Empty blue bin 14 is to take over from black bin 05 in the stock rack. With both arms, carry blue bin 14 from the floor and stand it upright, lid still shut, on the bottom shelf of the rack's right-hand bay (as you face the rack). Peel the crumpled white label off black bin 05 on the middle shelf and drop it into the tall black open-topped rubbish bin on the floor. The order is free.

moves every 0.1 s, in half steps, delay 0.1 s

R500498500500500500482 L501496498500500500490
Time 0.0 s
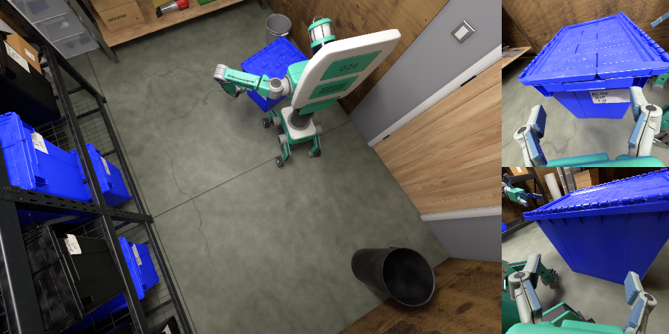C573 R646929577412534533546541579116e726838587 L508913566556543571578502438116e462810504

R511498514503502499500 L502498501
R528498537506506496460 L503498504503498499478
R544500558511510497460 L504498506504496497500
R553502572513512496460 L504498506505496496485
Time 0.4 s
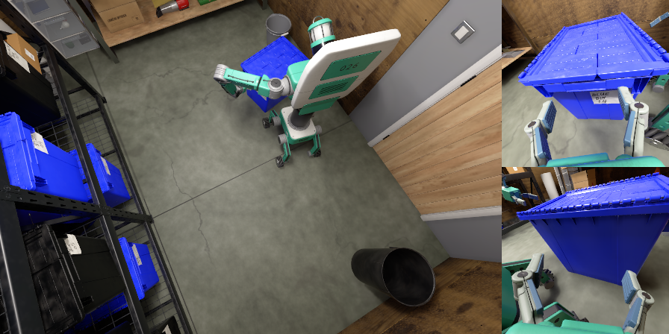C573 R651929585414534538550537578089e729836586 L509914566555541573579502439094e463811504

R558502576514512494460 L505500507505496496500
R558500579513514493460 L505502507506494496481
R557500578514514494464 L507500508506494496500
R558500579515514492467 L505500507505494496481
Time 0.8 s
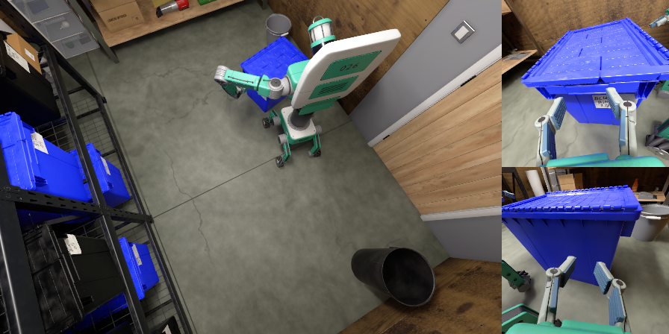C573 R664930602420533550558527577022e734832585 L510915568554537576581502442062e463815505

R558500579514514494500 L506500510506494496500
R557498578514514494500 L507502508506494496483
R558498576513512493500 L505500507505494494500
R559496577513512493500 L505498507505496496487
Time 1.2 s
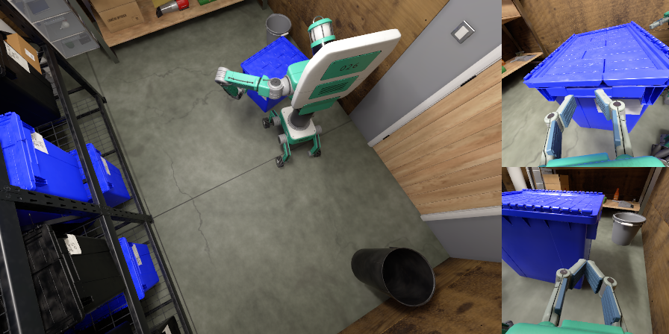C573 R676930619426531560566516573000e736831584 L511915570551532580584501446032e464818505

R559496577512512495500 L505500507505496496500
R558496576512512495500 L505500507506496496489
R556494576512512495500e491506504 L504502505505496496500
R553492572512512495500e488508505 L502500505504496497491
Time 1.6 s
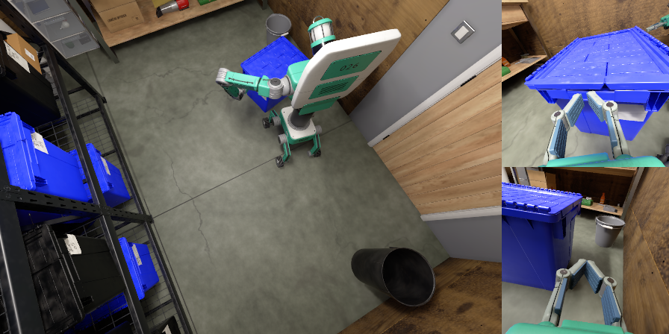C573 R689930636433528568573507568000e736832584 L512916572550527582585500448009e465821506

R546492564510510494500 L504498506504496497500
R540494554509510496500 L504498505504496497500
R528494537
R512496515503504499500
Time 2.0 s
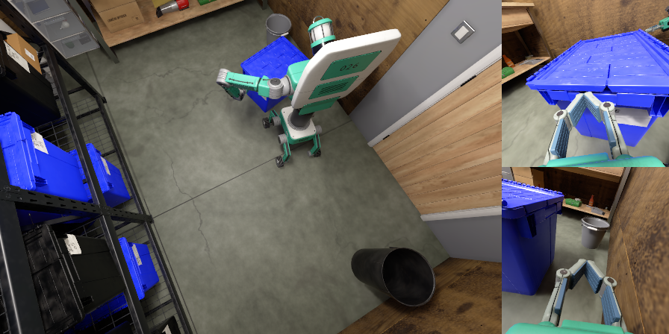C573 R697929648438526574577501564000e734834584 L512916573548525584587500450000e465823506

L500498500
hold
hold
R499496497
L501496498
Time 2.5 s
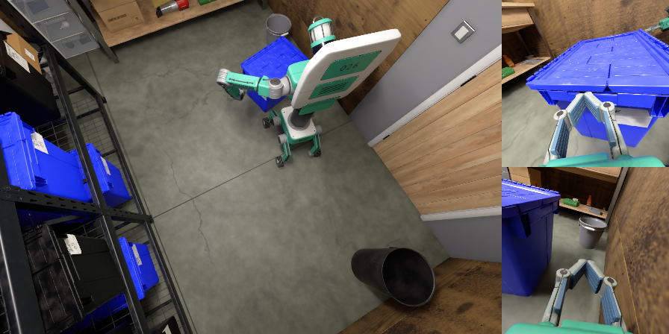C573 R697929648439526575577500564000e734834584 L512916573548525584587500450000e466823507

hold
L499494497
hold
hold
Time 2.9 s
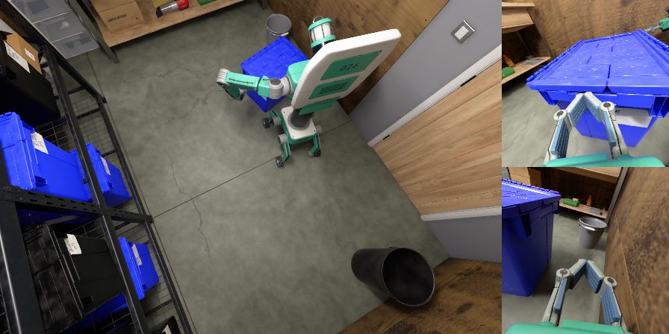C573 R697929648439526575577500563000e734834584 L512916573548525584587500450000e465823506

hold
B501499505
B505497518
B510495535
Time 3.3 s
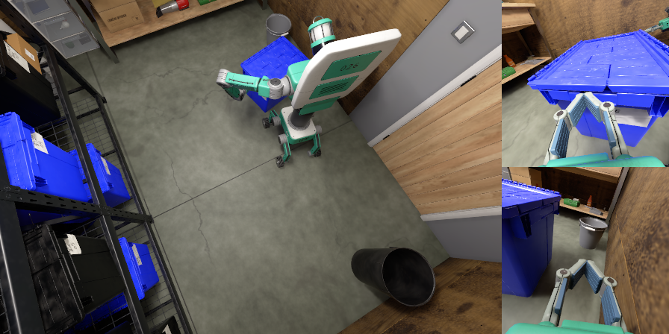C573 R694929650437526573576500565000e732834588 L511916571546525585588500452000e465823504

B515493550
B518491560
B519490565
B519491565
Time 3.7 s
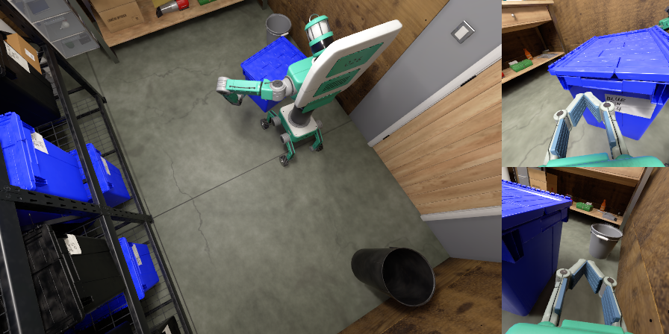C573 R666929669425526561564500577000e715834613 L499916560531525592595500468000e466823485

B518492560
B514493550
B510495535
L501498498502500501500 B505498517
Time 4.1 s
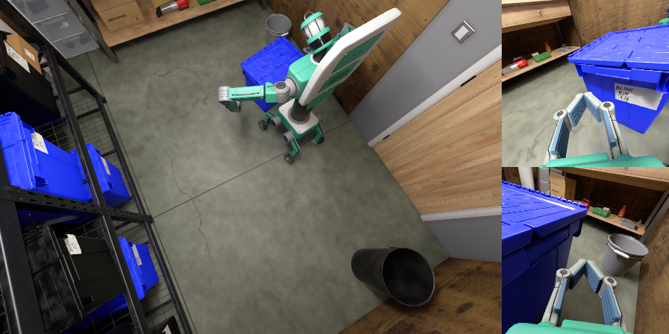C573 R640929681417526550552500586000e696834633 L491916548517525595598500482000e469823470

hold
hold
hold
hold
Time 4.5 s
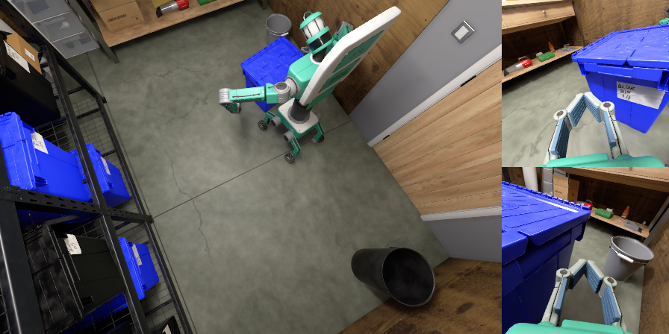C573 R638929681417526549551500586000e695834634 L490916548517524596599500483000e469823469

R501500498 L501500498
R501512498e498516499 L501512498e501516503
R498528499e497532501 L500530500e501534503
R498540499e497544501 L500542500e501546503
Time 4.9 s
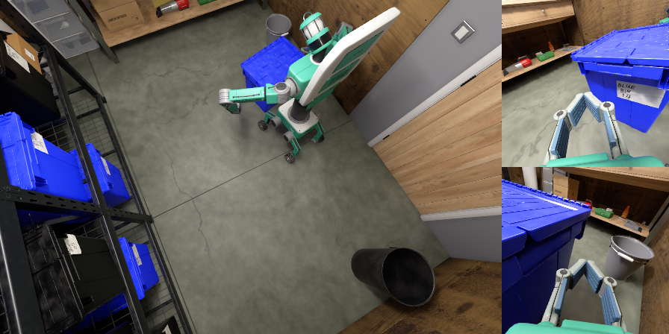C573 R639933681417526549551500586000e695837634 L491920548517524596598500483000e469827469

R500540500e498546499 L500542500e501546503
R501534498e500540500 L501534498e500540500
R500520500e502526501 L499520497e498526499
R500504500 L498506499
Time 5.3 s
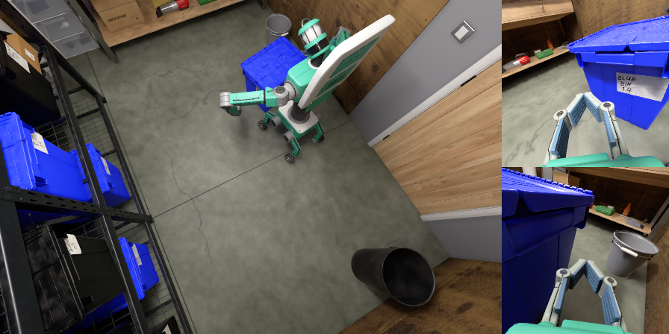C573 R639941681417526549551500586000e695845634 L490928548517524596598500483000e469835469

L500498500
hold
hold
hold
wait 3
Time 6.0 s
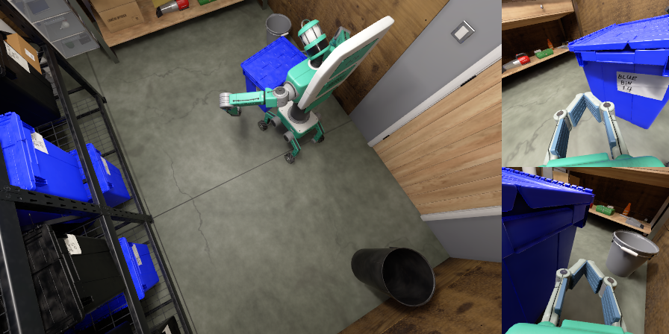C573 R639941681417526549551500586000e695845634 L490928548517524596598500483000e469835469

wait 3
R496496495503492504500 L518506518504496502500
R492496494506486505500 L536514539508494502500
R488496492508480506500 L549520554510490503500
R487492491509476509500 L554520561512488504500
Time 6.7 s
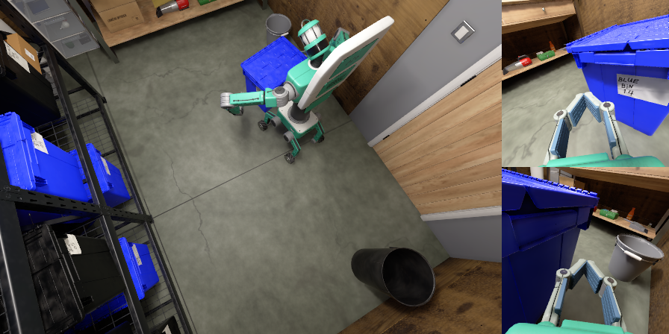C573 R637941680412521542543499590000e693848633 L497931555512520597599502487000e471842475

R486494488510474512500 L559522564512488504500
R485494490510476512500 L559524564512488504500
R488494489509478509500 L555522559512490504500
R489494490507480508500 L551520555511490505500
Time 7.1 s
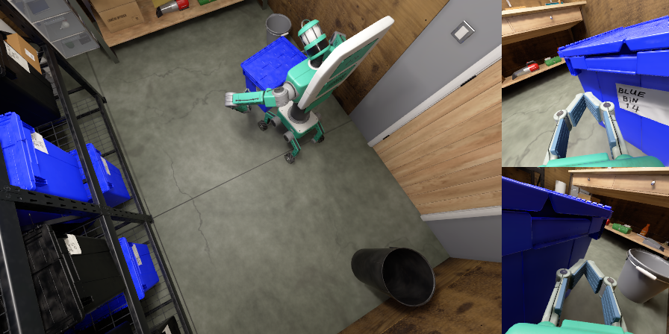C573 R634940678404512526526495596000e689855631 L509936569504512599600506495000e479856485

R488494492507482508500 L542516546509490505500
R492494494506486505500 L534512535508492502500
R496494495503492504500 L520504519
L508500506
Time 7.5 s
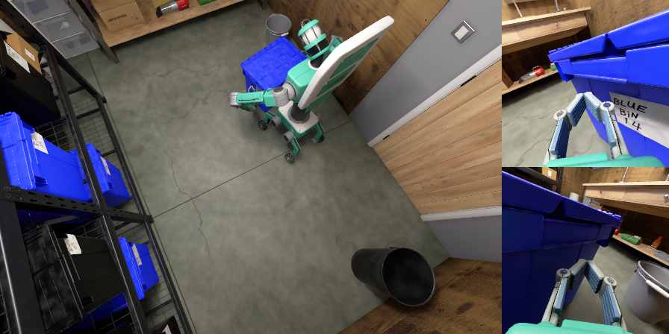C573 R633940677402507516516492598000e685860629 L516939577499506600600508501000e486864492

R499496497502500501500
hold
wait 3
R498494499 L498498499
R496492498 L496498498
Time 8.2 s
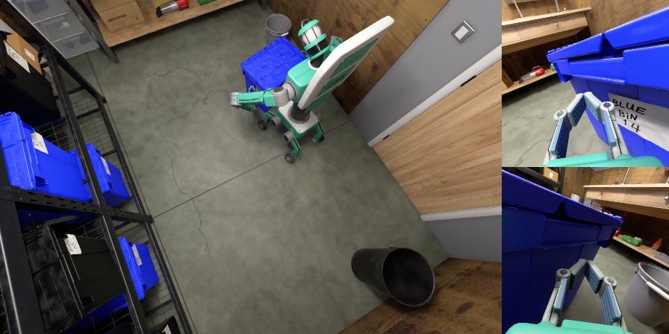C573 R632940677402507516516492598000e685861629 L516939577498506600600508501000e486864492

hold
R499494497
hold
hold
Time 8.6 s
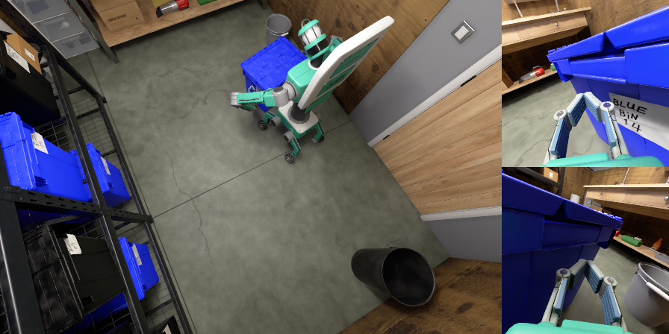C573 R632939677402507516516492598000e685860629 L516940577499506600600508501000e486864492

R481498497 L506500519
R461502493 L512504538
R451504491 L518504545
R457500492 L515500541499500502500
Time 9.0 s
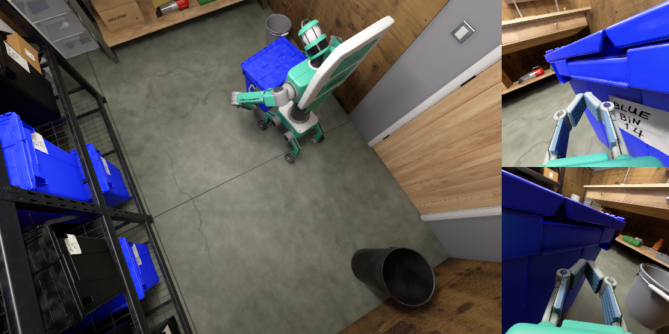C573 R627940676402506516516492598000e682861629 L518940582499506600600508501000e489865496

R463496493 L513496536
R471490494 L509492527
R488466494 L507468513
R501438494 L505440498
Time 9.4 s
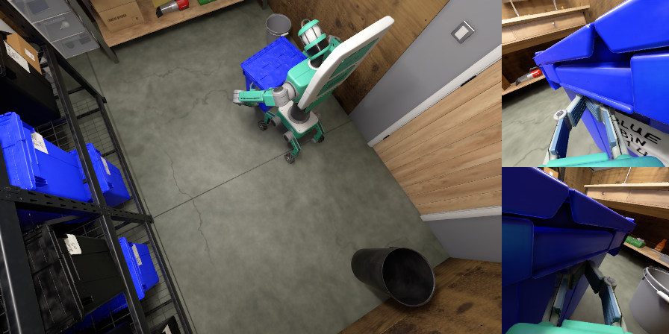C573 R619940675402506516516492598000e681857631 L520940589499507600600509501000e490865499

R509418491 L505420489
R509398491e537400532 L507400490
R504388484 L500394487e457436483
R495390475 L491396478503502499500
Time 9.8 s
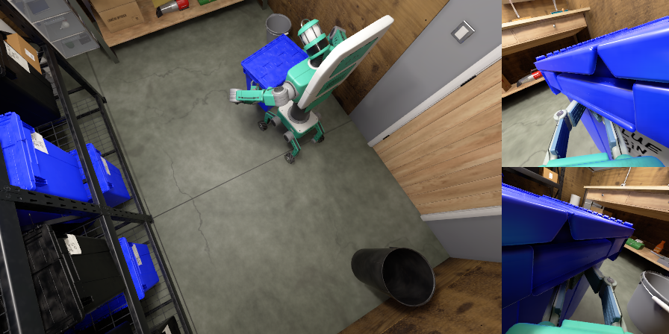C573 R621925672402508517516492598000e689837638 L522925587498508600600508501000e481854495

R483400462501502503500 L475402469
R470410453 L460412464504504500500
R458432445501502503500 L447428459504504502500
R452436440501504503500 L440442456504504502500
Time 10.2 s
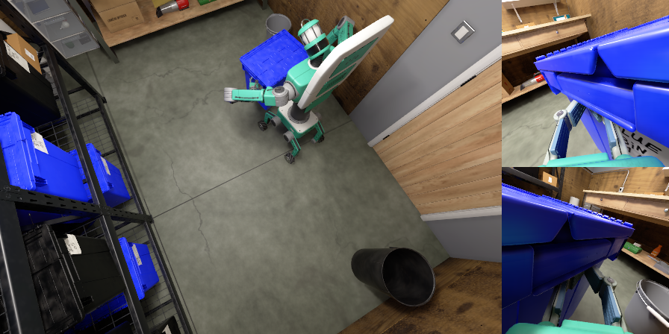C573 R616908664402508518518492598000e697824639 L516909580501508600600508499000e472841484

R451438437501504503500 L436442454504504500500
R450438439501504503500 L436440454503504499500
R453444442 L440444458502504501500
R457448447501502503500e489484503 L446452461
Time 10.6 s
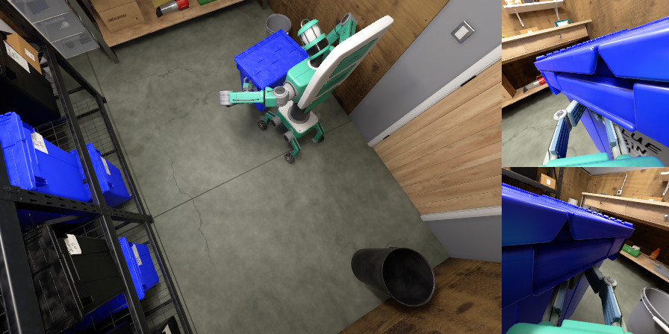C573 R606899650403508522521492597000e700820638 L503899570504508600600508495000e468830468

R464458457501502503500 L456464468502502501500
R472460468 L465464476502502501500
R485472481 L480474486
R495476493501500503500
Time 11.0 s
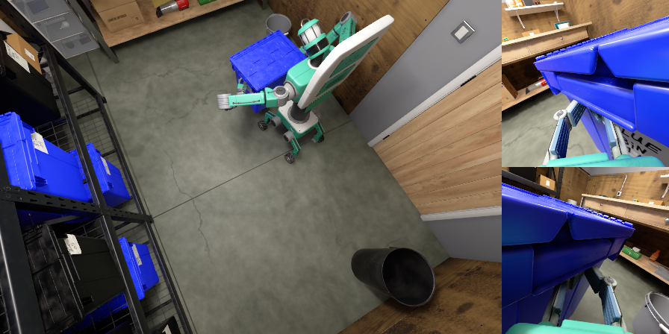C573 R599894642403508523523492597000e698818639 L494894564506508600599508493000e467824460

L500494500
L502490501
L501486498 B501500501
B504501504
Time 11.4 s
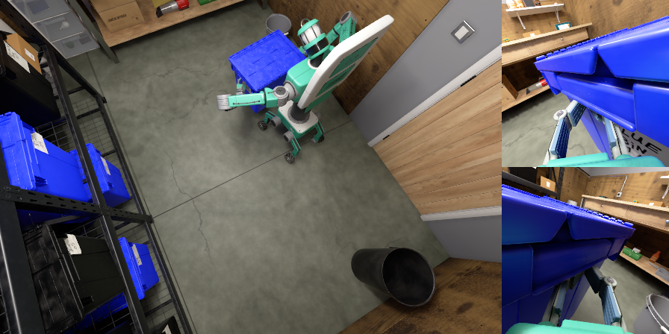C573 R599893642403507523523492597000e698818639 L494893564506507600599508493000e467824460

R500488500 B511503509
B519505515
B527508521
B535510528
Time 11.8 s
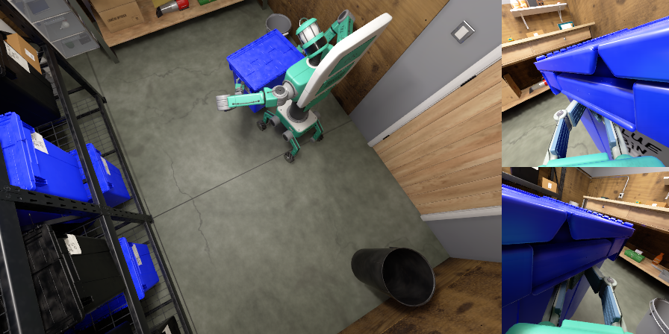C573 R590893645402507520519492598000e686818647 L487893564503507600600508497000e463824458

L499492497 B542512534
B547513538
B553515543
B558517547
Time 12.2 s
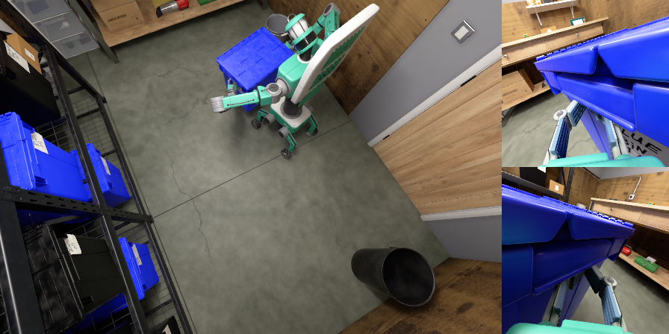C573 R560893653401506510509492599000e652818666 L466893561492507599599509507000e453824453

B562519550
B564520552
B566520554
B568520556
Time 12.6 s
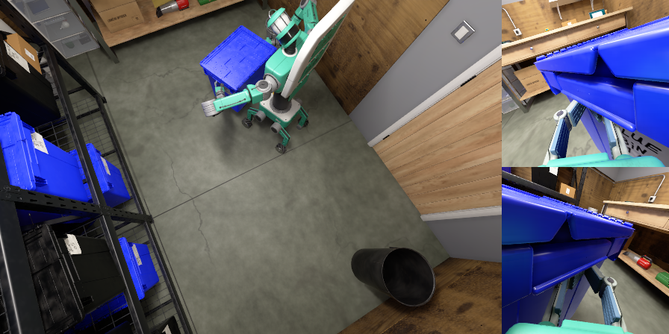C573 R514893658400506495494492599000e603818686 L436893554477507597597509522000e439824445

B569520556
B568520555
B566520554
B563520552
